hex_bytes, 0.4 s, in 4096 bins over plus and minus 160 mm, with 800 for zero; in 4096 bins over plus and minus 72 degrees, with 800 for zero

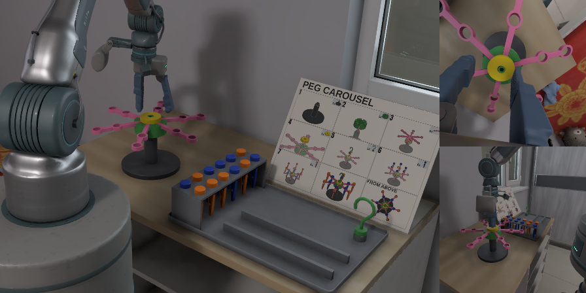R -192 650 1571, -6 100 -1, -99 -5 12, 67. Base. Camera 835, 2 44 90, 100 -3 0

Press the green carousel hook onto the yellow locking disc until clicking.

A1F3B76BC80880F70141E800800800
